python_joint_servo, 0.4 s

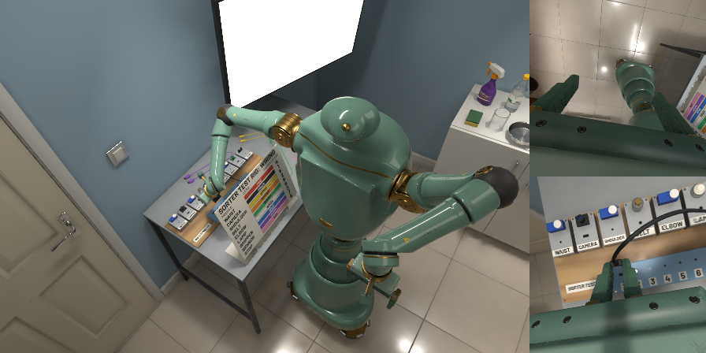R joints -1 81 -34 111 65 -89 153, 288 -548 130, 2 -48 -88, -100 -7 1, 15. L joints -9 145 20 113 164 -84 55, 379 287 500, 0 0 -100, 0 -100 0, 110. Torso joints 416. Base. Camera 808 405 1487, -44 -47 -77, -64 76 -10
right.servo_j([-0.011, 1.421, -0.591, 1.945, 1.139, -1.559, 2.678])
right.gripper.move(0.015)
left.servo_j([-0.163, 2.523, 0.345, 1.980, 2.861, -1.457, 0.959])
left.gripper.move(0.110)
torso.move(0.416)
base.move(0.000, 0.000, 0.000)

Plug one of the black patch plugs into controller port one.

right.servo_j([0.005, 1.256, -0.625, 1.874, 1.015, -1.609, 2.689])
right.gripper.move(0.000)
left.servo_j([-0.163, 2.524, 0.345, 1.980, 2.861, -1.457, 0.959])
